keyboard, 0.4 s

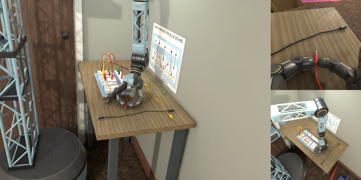R 1 600 1025, -21 70 -69, -98 -16 14, 4, tips 0 -14 157, 30 108 171, 0 13 160, -30 103 173. Camera 616, 4 44 90, 100 -8 0

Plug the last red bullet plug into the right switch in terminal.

> f1 x4
